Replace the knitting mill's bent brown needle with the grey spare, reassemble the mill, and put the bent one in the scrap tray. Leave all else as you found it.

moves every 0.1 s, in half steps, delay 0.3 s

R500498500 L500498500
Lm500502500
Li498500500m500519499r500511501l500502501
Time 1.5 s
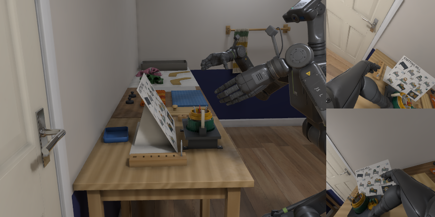C515 R567551633477543413403485519096t515488623i521606624m504606625r487607622l472604602e649596688 L557548489466543584582471548096t515512623i521394624m504394625r487393622l472396602e632585436

Li496500500m500544485r500542494l502524507
Li495500500m502556462r502564467l506554496
Lm502542456r503552448l507562468
Li498500500m502519468r502525456l504539454
Ll502512462
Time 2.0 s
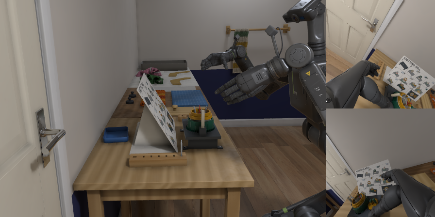C515 R567551633477543413403485519096t515488623i521606624m504606625r487607622l472604602e649596689 L557548489466543584582471548086t515512623i518395624m504426618r487421620l473410608e632585436

Lm500501493
Lm500500495r500500495l501500494
Lr500500498l500500498
Ri501500500r500489501l500498501 Lr500500498
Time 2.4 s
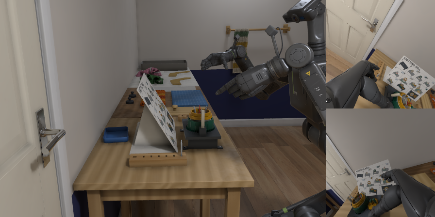C515 R567551633477543413403485519096t515488623i521606624m504606625r487607622l472604602e649596689 L557548489466543584582471548071t515512623i516395624m506457579r490461571l478461563e632585436

Ri502500500m501500500r500458494l502476507 Lr500500498
Rm502500500r502436467l506446496
Rm502500500r503448447l507438468
Ri501500500r502475456l504461454 Lr500499499
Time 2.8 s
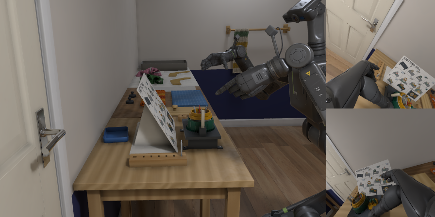C515 R567551633477543413403485519096t515488623i522605624m504606625r487600622l472603603e649596689 L557548489466543584582471548072t515512623i516395624m506456574r490461568l478461560e632585436

Rl502488462
hold
Rr500501495l501500494
R495502493505500502500r500500498l500500498 L499502507496502502500t500494501i499505501
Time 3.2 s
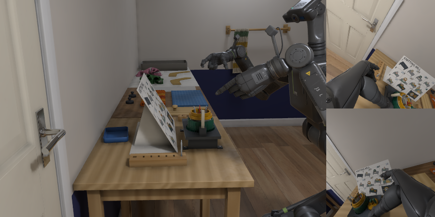C515 R567551633477543413403485519096t515488623i523605624m506606625r490539572l478538570e649596689 L557548489466543584582471548072t515512623i516395624m506456574r490460566l478461560e632585436

R487506480511500504500r500500498 L495506519488504503500t500489501i499511501
R473512462520498507500r500500498 L489514535481508506500t500489501i500512501
R459518446530496509500r500500498 L484520548471512508500t500487500i500513500
R453522437538496512500 L480524561467516510500t500487500i500513500
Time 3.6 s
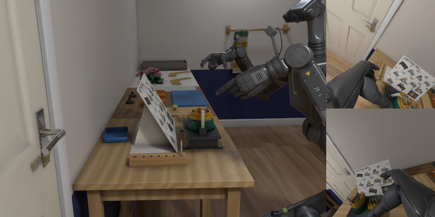C515 R566552632476544414403484518096t515488623i524605624m506606625r490540568l479539560e649596689 L557549490467544583583472548067t515509624i515398625m506456574r490460566l478461560e632585436

R452522434538496512500r500501499e428470494 L478524561466516508500t500487500i500513500
R451522432538494512500e412484477 L479524563466518508500t500486500i500513500
R448522431538494512500e404492465 L477524564466520508500t500488500i500512500
R449522433537494510500e408494457 L479524563468522507500t500490500i500510500
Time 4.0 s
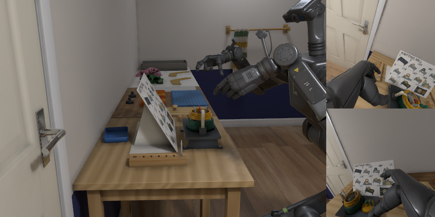C515 R558556622475560424404474511096t515488623i524605624m506606625r490539567l478539560e642588691 L554554500471559576588486545042t515493624i515415625m506456574r490460566l478461560e629579434

R451522432539494509500 L479524563467522505500t500493500i500505500
R453520431539492509500 L481524563467522505500t500498500i500503500
R453522431539492509500 L482526564469522504500t500497500
R453522431538490508500 L482526564470524502500i500504499
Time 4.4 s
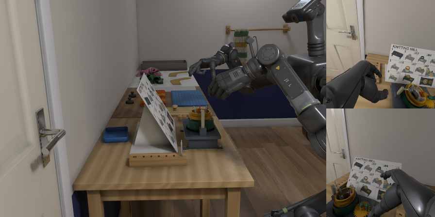C515 R547562608473576441406466499096t515488623i524605624m506606625r490540566l478539560e624586685 L549560512478574564594499533021t515479624i515429625m506457574r490460566l478461560e617577439

R453522431537490506500 L481524563470524502500t501493498i501509498m500500498r500500498l501500498
R455522436535492505500 L482528560472522501500t500498500i500502500m501500500r501500500l501500500
R463520444531492506500 L486532554478520501500t500494499i500505500m500500499r500500499l500500499
R473514457524494505500 L490534541485514500500t499503501i499495501m500500501r500500501l500500501
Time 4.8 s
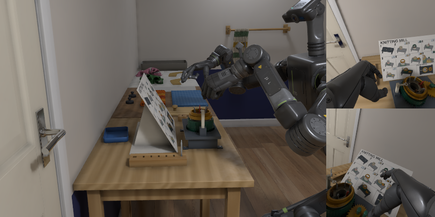C515 R537567595472588462409463483096t515488623i524605624m506606625r490540566l478539560e607583674 L545566525486586549598507517017t515476624i515431625m506457574r490460566l478461560e604577449

R483508470516496502500 L494534531492508501500
R491502484509498501500 L498528520m500500501
L498520512
L501510506500500500500
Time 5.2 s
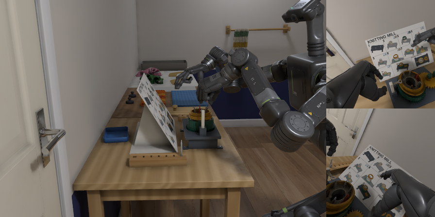C515 R530572585471593479411466471096t515488623i524605624m506606625r490540566l478539560e596579663 L542573534491592537600508504012t515473624i515434625m506457573r490460565l479461559e595577457

hold
hold
hold
hold
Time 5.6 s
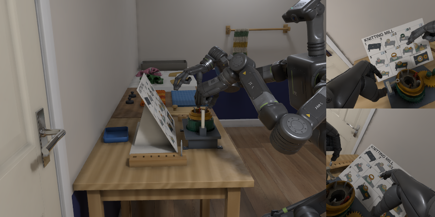C515 R529572584471594481411466470096t515488623i524605624m506606625r490540566l478539560e594578661 L541577536491593537600508503017t515476624i515431625m506457574r490460566l479461560e595580459

hold
L504496500
R503496503 L504494500
hold
R503496501
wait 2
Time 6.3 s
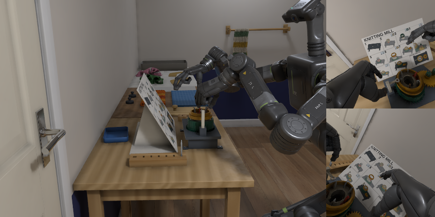C515 R529572584471594481411466470096t515488623i524605624m506606625r490540566l478539560e594578661 L542577536491593537600508503017t515476624i515430625m506457574r490460566l479461560e595580459

L501504502
L500512504
L499522509
L500528511499502498500
L499532513
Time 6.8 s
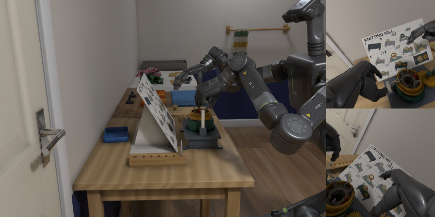C515 R529572584471594481411466470096t515488623i524605624m506606625r490540566l478539560e594578661 L542577536491593537600508503017t515476624i515430625m506457574r490460566l479461560e595580459

L498528512
L500524511
L501516506
L502510504
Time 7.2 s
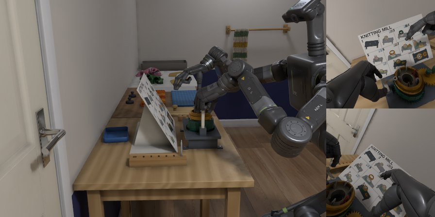C515 R529572584471594481411466470096t515488623i524605624m506606625r490540566l478539560e594578661 L541583539492593537600507502017t515476624i515430625m506457574r490460566l479461560e596582459

L502506504
hold
hold
hold
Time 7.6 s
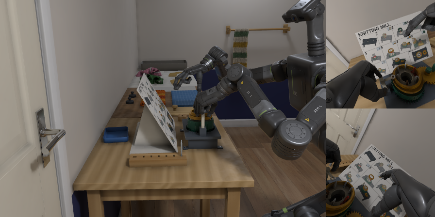C515 R529572584471594481411466470096t515488623i524605624m506606625r490540566l478539560e594578661 L541587540492593537600507502017t515476624i515430625m506457574r490460566l479461560e597585460

Lt500494500i500504500
L503498501
Li500504500
Lt500495500i500504500
Lt500496500i500504500
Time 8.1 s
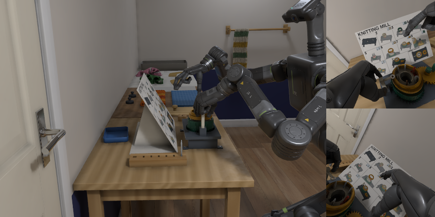C515 R529572584471594481411466470096t515488623i524605624m506606625r490540566l478539560e594578661 L541587540492593537600508502014t515473624i515432625m506457574r490460566l479461560e597585460

Lt500496500i500504500
Lt500495500i500505500
Li500505500
Lt500495500i501505500
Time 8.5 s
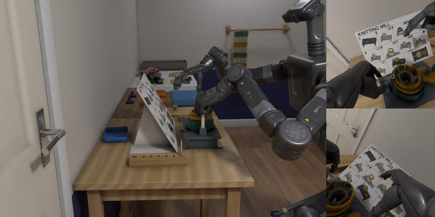C515 R529572584471594481411466470096t515488623i524605624m506606625r490540566l478539560e594578661 L541587540492593537600508502005t515467624i515437625m506457574r490460566l479461560e597585460

Lt500497499i500503499
L501490502t501492497i501507497m500500499r500500499l500500499
L501482502t501487495i502512495m500500497r500500497l501500497
L501470502t501486495i502513495
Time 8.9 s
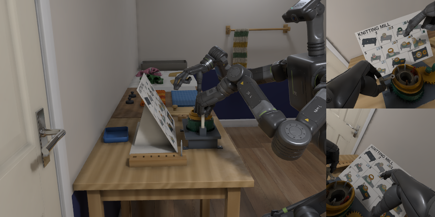C515 R529572584471594481411466470096t515488623i524605624m506606625r490540566l478539560e594578661 L541587540492593537600508502001t515464625i516440626m506457574r490460566l479461560e597585460

L502464499m500500497r500500497
L502464499500504500500m500500497r500500497l501500497
L503468501498510501500m500500497
L501480502494520502500m500500497r500500497
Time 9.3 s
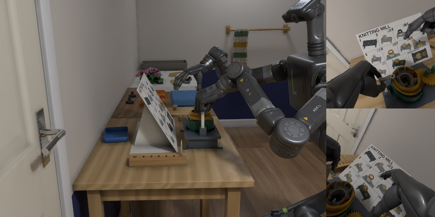C515 R529572584471594481411466470096t515488623i524605624m506606625r490540566l478539560e594578661 L541584540492593537600507502000t515463624i516441625m506457571r490460563l479461557e595584461

L499490503493530503500m500500497r500500497l500500498
L498496501492538501500
L501496502492540501500t502487495m500500497r500499498l500499498
L501496502494540501500
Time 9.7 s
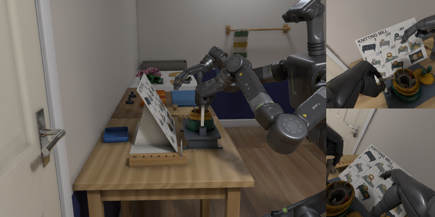C515 R529572584471594481411466470096t515488623i524605624m506606625r490540566l478539560e594578661 L541579540495594535599508492000t515463624i516441625m507456568r490460560l479461554e593581461

L501498502494540501500m500500497r500499498
L500498500496540500500
L499498503496540502500m500499498r499499499l500499499
L499498503496540500500
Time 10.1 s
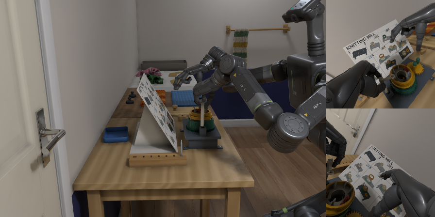C515 R529572584471594481411466470096t515488623i524605624m506606625r490540566l478539560e594578661 L540579540504595530593507465000t515463624i516441625m507456565r491460558l479460552e594579460

L501498502497540499500
L501496502499540498500r500498499l500499499
L501496502499540498500
L499496503499540498500
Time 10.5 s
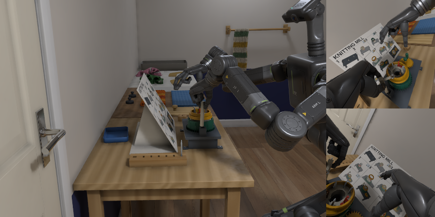C515 R529572584471594481411466470096t515488623i524605624m506606625r490540566l478539560e594578661 L540579540512596525580506440000t515463624i516441625m507455563r490459557l479459551e592578461

L499498503498540496500
L499498503500540496500
L501498502502540495500
L501500502502540495500
